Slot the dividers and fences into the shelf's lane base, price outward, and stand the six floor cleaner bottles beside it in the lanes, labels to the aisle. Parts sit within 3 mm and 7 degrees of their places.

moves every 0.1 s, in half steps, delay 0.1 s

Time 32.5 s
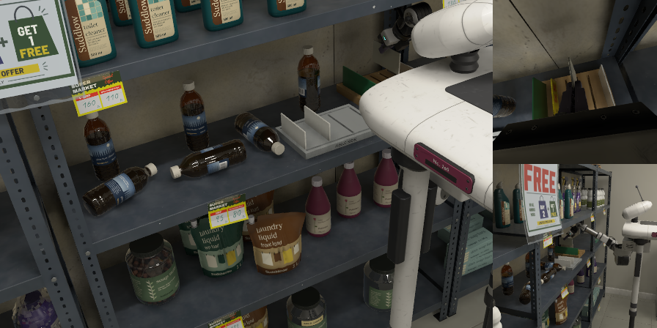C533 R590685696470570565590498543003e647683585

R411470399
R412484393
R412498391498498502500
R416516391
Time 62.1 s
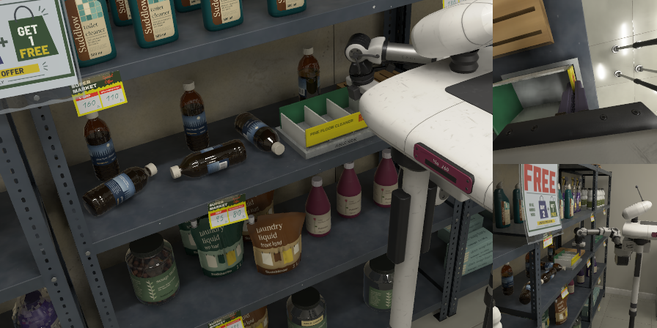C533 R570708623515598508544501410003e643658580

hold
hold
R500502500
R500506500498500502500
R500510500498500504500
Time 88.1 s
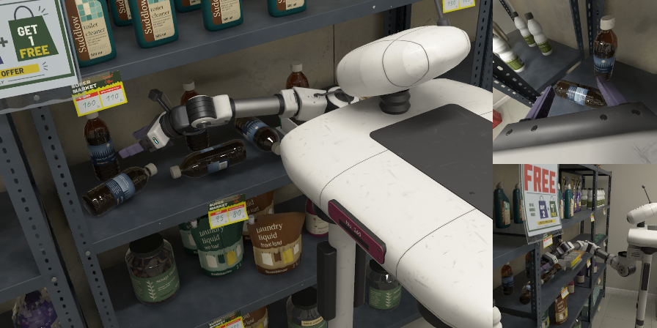C533 R405679559412544519521500598081e542670573

hold
hold
hold
R482500537500500500521
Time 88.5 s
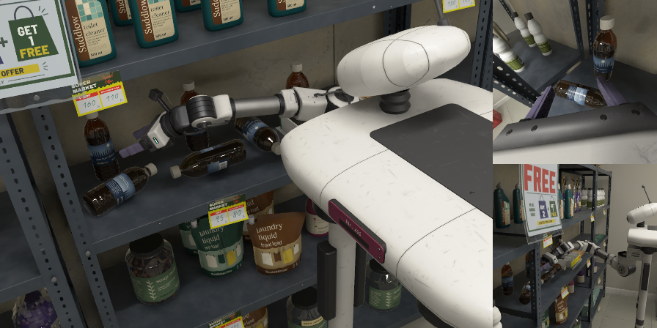C533 R405679560412544519521500598081e542671573

R464500576
R446502609
R442502615
R450500601
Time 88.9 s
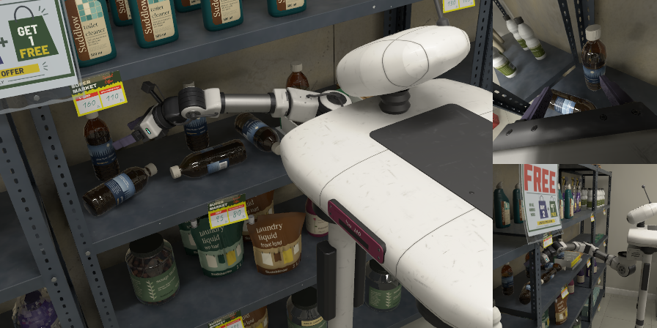C533 R395679578412544519521500598102e535674573

R464500576
R480500543
hold
hold
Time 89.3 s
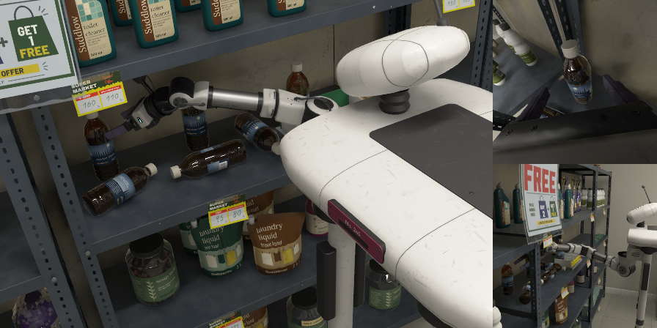C533 R390679589412544519521500598102e530676573

hold
hold
R483526509499490490500
R465552518497480482500
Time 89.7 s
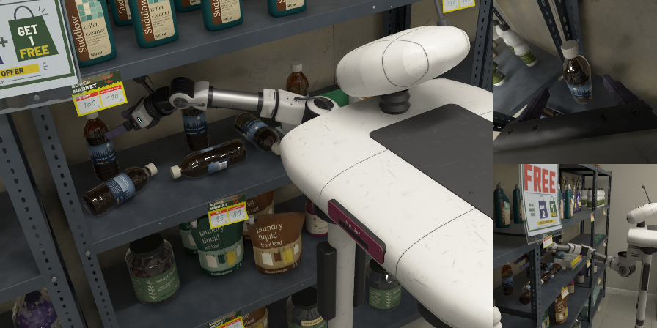C533 R390680589413546517519500598102e528676573

R455566522497476478500
R455562518499478480500
R453552511499486488500
R448546505500494494500
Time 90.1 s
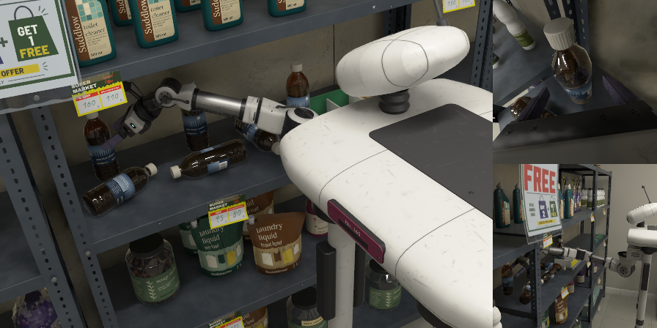C533 R380693593418557504504499600102e513682569

R452538503
R464528502
R482514503
hold
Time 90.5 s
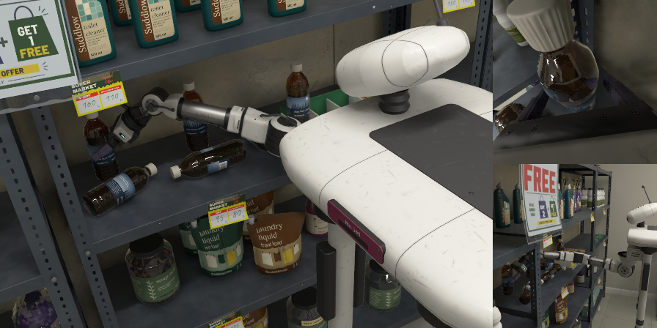C533 R372699593419558504504499600102e505684566

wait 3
R500500500500500500460
R500500500500500500460
R498500500500500500460
hold
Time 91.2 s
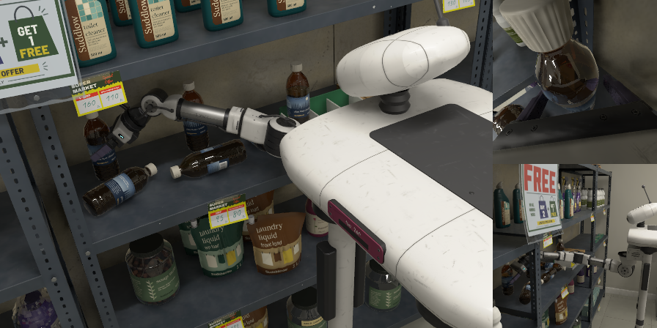C533 R372699593418558504504499600101e505684566

R500500500500500500460
R502500500500500500471
hold
R500500500
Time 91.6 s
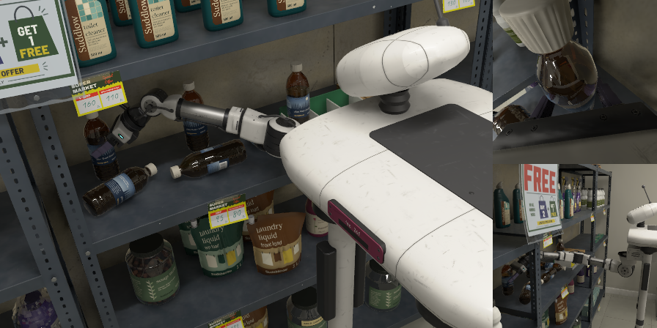C533 R372699593418558504504499600066e505684566

hold
hold
hold
hold
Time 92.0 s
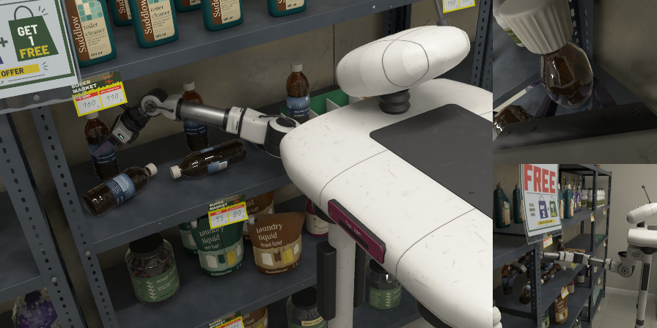C533 R372699593418558504504499600058e505684566

R502476500
R508452500
R528438500500500502500
R556444501
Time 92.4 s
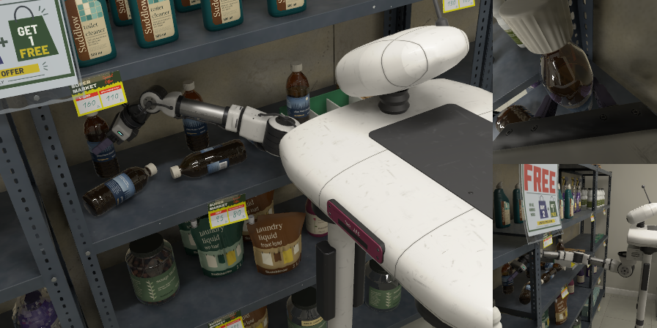C533 R373694594419558504504499600058e506681566

R590454507500502502500
R614458506
R630462507500502502500
R636464505
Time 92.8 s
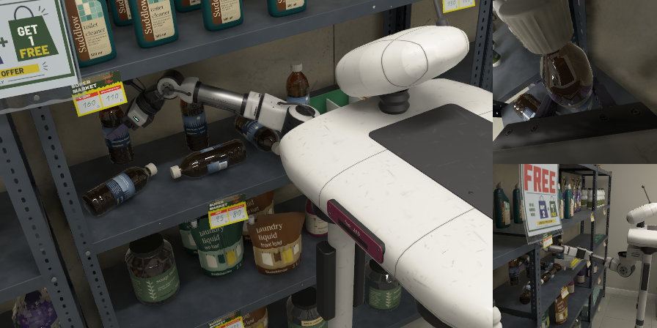C533 R392685595418557505505499600058e527678573

R638470508
R638472508500500502500
R636474507
R636476507500502502500
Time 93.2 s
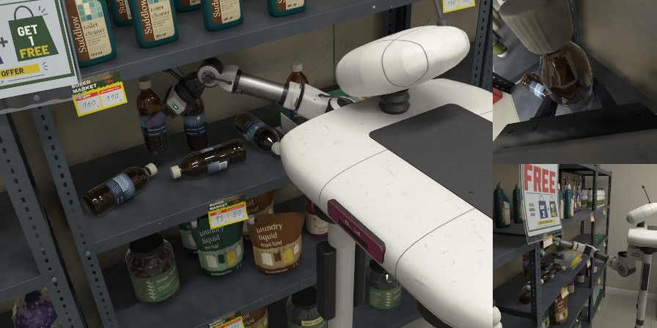C533 R419680596418557506506499600058e553679574

R638480508
R640480510
R640482510
R638484510500500502500
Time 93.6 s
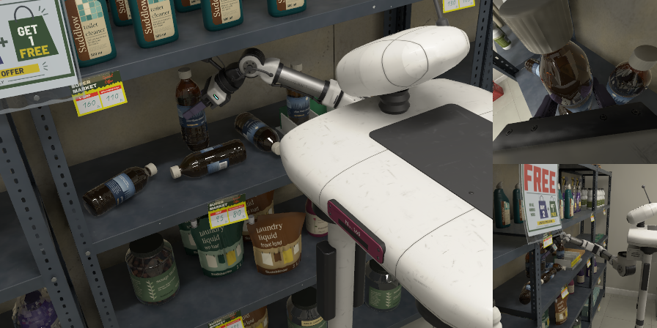C533 R447676598418556506507499600058e576682570

R638488508
R640488510
R640488510
R640490512500502500500
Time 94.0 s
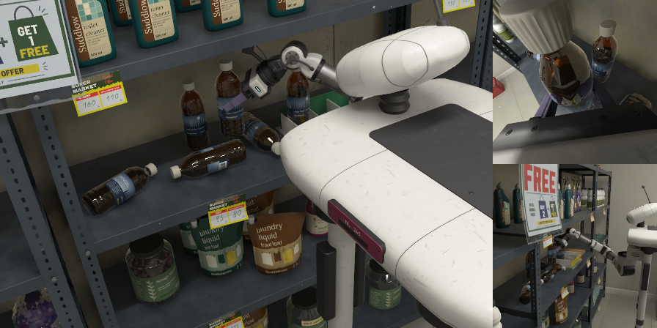C533 R474674600417556507508499600058e594689561

R639492514
R639494516
R639494520
R637496525
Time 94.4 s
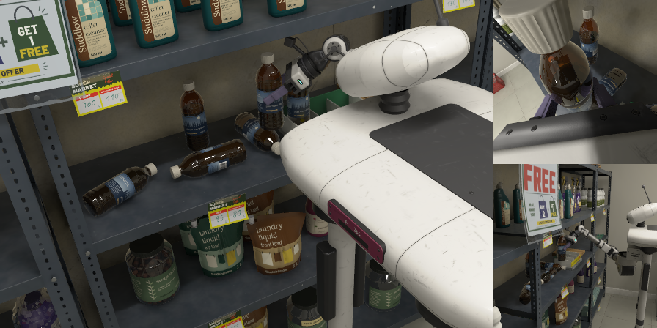C533 R502673603418556508509499600058e607694551

R637498529500502500500
R634498535
R630500541500502498500
R620502545
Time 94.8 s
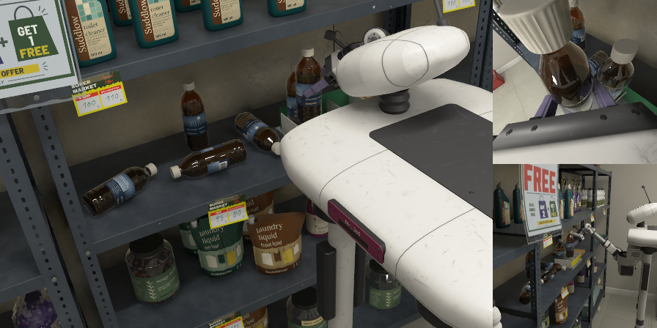C533 R529673610418557508510499600058e613697545

R596502541
R568502532
R537500518
R514500507
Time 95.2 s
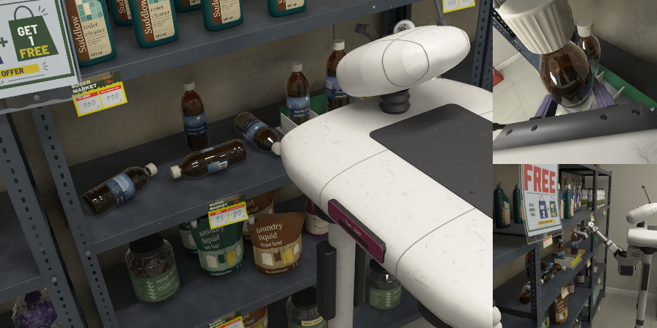C533 R546674618419558508510499600058e614695544

hold
hold
hold
R502496500500500500500
